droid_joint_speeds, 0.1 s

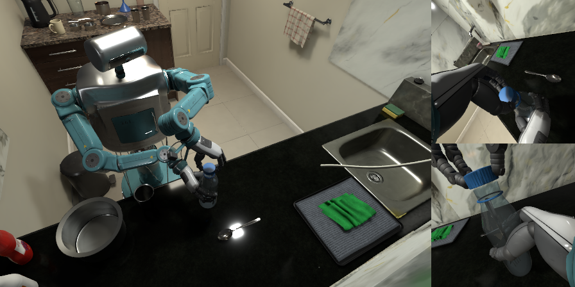R joints 77 -6 -69 73 9 -57 126, 649 187 103, 34 80 -50, 92 -39 0, 50, tips 15 14 124, 21 76 125, 4 82 125. L joints 125 8 -97 52 73 -111 99, 644 173 237, 0 0 -100, -42 -91 0, 35, tips 15 -19 124, 24 -69 125, 6 -69 125. Torso joints 218. Camera 1071 -32 877, -60 31 -74, 43 90 3

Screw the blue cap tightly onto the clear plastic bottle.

[0.00, 0.00, 0.00, 0.00, 0.00, 0.00, 0.00, 0.63, 0.000, 0.000, 0.000, 0.000, 0.000, 0.000, 0.000, 0.000, 0.000, -0.03, -0.06, 0.00, -0.10, -0.01, -0.09, 0.15, 0.79, 0.000, 0.000, 0.000, 0.000, 0.000, 0.000, 0.000, 0.000, 0.000, 0.000]
